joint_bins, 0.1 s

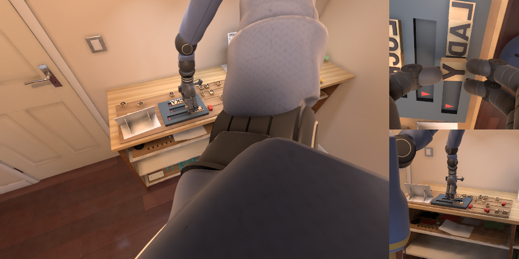R joints -27 132 -24 123 -25 7 -17, 476 -635 78, 1 -1 -100, -82 57 -1, 28, tips 0 -27 158, 15 24 160, -15 24 160. Torso joints 739. Base. Head -59 51. Camera 94 -73 708, 32 -54 -78, -86 -52 0

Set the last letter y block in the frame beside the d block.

125 127 130 127 128 126 128 22 128 128 128 128 128 128 128 128 128 128 128 128 128 128 128
